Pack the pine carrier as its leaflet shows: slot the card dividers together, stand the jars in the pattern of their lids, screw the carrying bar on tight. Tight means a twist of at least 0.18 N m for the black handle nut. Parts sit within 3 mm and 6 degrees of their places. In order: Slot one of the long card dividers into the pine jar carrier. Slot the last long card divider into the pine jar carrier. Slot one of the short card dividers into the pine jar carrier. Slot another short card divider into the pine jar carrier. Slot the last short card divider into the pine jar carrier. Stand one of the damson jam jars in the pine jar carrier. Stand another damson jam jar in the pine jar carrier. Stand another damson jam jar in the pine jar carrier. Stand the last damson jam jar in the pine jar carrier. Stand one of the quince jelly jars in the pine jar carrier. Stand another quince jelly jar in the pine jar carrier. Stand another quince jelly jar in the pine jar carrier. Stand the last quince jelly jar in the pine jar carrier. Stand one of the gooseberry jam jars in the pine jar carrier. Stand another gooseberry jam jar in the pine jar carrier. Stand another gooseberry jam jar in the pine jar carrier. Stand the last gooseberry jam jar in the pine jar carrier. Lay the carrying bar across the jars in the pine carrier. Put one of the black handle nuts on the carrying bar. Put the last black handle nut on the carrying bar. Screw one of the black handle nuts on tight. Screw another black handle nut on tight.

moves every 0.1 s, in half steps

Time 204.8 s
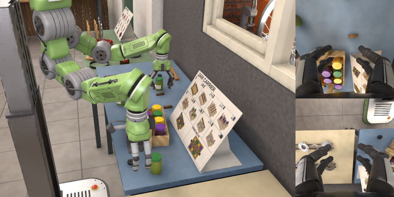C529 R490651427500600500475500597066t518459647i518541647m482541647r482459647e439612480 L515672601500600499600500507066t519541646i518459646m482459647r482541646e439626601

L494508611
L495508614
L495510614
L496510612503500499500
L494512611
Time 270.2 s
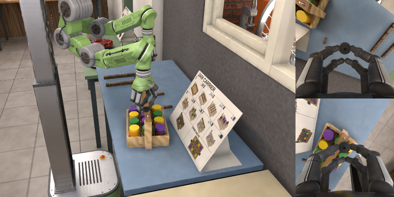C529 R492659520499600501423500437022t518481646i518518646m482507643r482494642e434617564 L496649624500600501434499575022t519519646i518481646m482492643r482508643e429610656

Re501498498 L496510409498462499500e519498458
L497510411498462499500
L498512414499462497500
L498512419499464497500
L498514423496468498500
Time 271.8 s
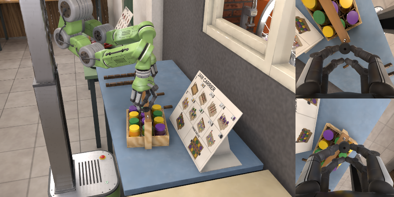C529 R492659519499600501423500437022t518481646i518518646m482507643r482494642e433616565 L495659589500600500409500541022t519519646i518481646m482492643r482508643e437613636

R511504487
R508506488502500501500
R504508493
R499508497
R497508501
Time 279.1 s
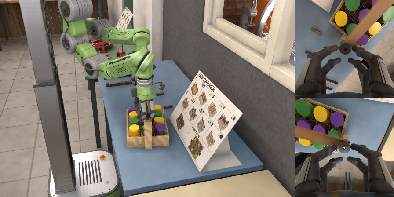C529 R494665512500600501548501412035t518473646i518524646m482516643r482485643e438628559 L489665584500600501435500424036t518526647i518475647m482481645r482519645e432607636

R510498489498384499500m500509503r500490503 L489498486500384500500t500500499m500493501r500507501
R513498491498384499500m500506502r500494502 L495498484500384500500t500499500
R516498495500384500500 L499498484500384500500r500502500
R516496499500384500500 L501498485498384499500
R514496503500384500500 L504498487498384499500
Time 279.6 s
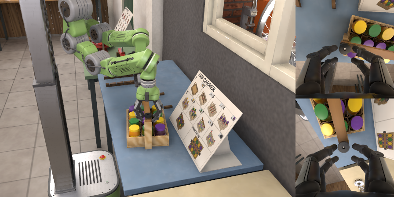C529 R498665509499600500600501501037t518474646i518527646m482526647r482475646e441622557 L488665580499600500536500407037t518527647i518474647m482474646r482526646e433611633

R513498506500384500500r500499500 L508498488501384498500
R513498511501384498500t501500500 L510498489500384500500
R511498514501382498500 L511498492500384500500
R508498515498382499500 L514500498500384500500
R504498518498384499500 L515498501500384500500
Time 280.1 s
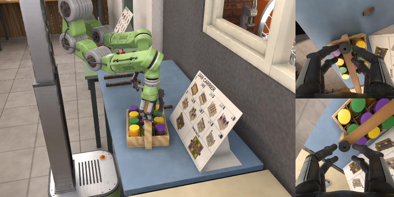C529 R502665512500600500545500589037t519474646i518527646m482526647r482474646e442618558 L492665577499600500599501488037t518527647i518474647m482474646r482526646e437613630

R499498520500384500500e493470510 L515498505500384500500e509504496
R496498521500384500500e493478510 L513498509501384498500e513504497
R493498519500384500500e491498509 L512498513501384498500e508504502
R489498517500384500500e491510509 L509498513498384499500e505502498
R487496513500384500500 L506496514498386499500
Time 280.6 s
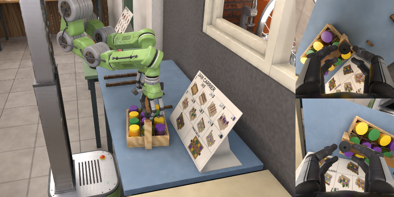C529 R501665516500600500442500581037t519474646i518527646m482526647r482474646e439615561 L496665579500600500557500582037t518527647i518474647m482474646r482526646e439615631

R485498513500384500500e489508508 L502500519500384500500e503504504
R481500511500384500500 L499500520500384500500
R479498505500384500500 L496498521500384500500
R479498501500384500500 L493498519500384500500
R480498499500384500500 L487500516500384500500
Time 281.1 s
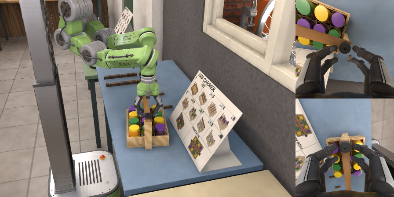C529 R497665518500600499401500487037t519474646i518527646m482526647r482474646e435613564 L496665584500600500454500589037t518527647i518474647m482474646r482526646e439618633

R480498495500384500500 L484500514500384500500
R482498491500390500500 L483498512500392500500
R489498495500430500500 L488498505500432500500
Re511548492
hold
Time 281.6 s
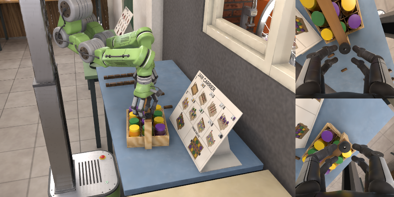C529 R494665517500600500436500423037t519474646i518527646m482526647r482474646e433611564 L494665586500600500406500535037t518527647i518474647m482474646r482526646e437622635

R499498502500500500500 L499498502500500500500
hold
hold
hold
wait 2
R495498502 L496496503
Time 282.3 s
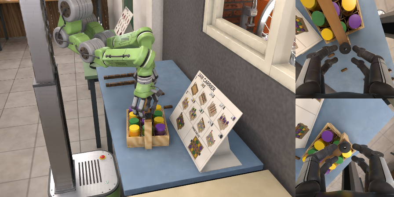C529 R494665517500600500436500423037t519474646i518527646m482526647r482474646e433611564 L494665586500600500406500535037t518527647i518474647m482474646r482526646e437622635

Re508548493
L497498501
hold
hold
R497500501500502500500t500505500i500495500m500494500r500505500e504506497 L497498501500502500500t500494500i500506500m500505500r500495500
Rt500511500i500490500m500490500r500511500e504510497 Lt500489500i500511500m500510500r500489500
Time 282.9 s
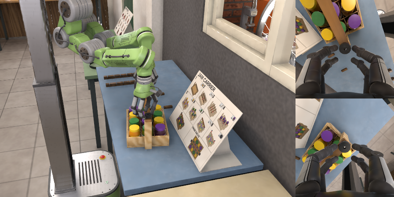C529 R494666517500600500435500424032t519477646i518525646m482523647r482476646e433612564 L494665586500600500407500536031t518523647i518476647m482476646r482524647e437622635

R497498501500504500500t500503499i500495499m500495499r500505499 L497498501500504500500t500496499i500506498m500505499r500494499
Rt500511496i500483494m500482494r500517494e504512497 Lt500488495i500519493m500518494r500481493e501496498
R496498503500504500500t500520491i500472487m500472486r500527487 L497498501500504500500t500479490i500531485m500529486r500471486
R498498504500510500500t500526488i500466483m500468482r500532483e504514497 L499498502500510500500t500474487i500537480m500533482r500468482e501494498
R504496506500546500500i500466482m500479487r500522488 L503498499500546500500m500521488r500479488
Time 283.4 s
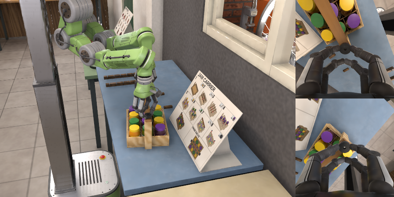C529 R494666517500600500429500430021t519482646i518518645m482505640r482495640e434615564 L494665585500600500410500544020t518519645i518482646m482495640r482505640e437622634

R509496509500584500500t499526487i500465482m500479488 L507498495500586500500t500474488i500535481m500521489
R512496508500606500500t499525489i500467484m500480490r500519490 L509496491498608499500t500475489i500535482m500519490r500481490
R514496507500614500500t500524489i500468484m500482490r500518490 L506496487498614499500t500476490i500534483
R514498503498616499500t501522490i500469485m500483491r500517491 L503498486500616500500i500533483m500518490r500482490
R513498500498616499500t501521491i500470486m500484492r500516492 L501498485500618500500t500478490i500532484m500517491r500484491
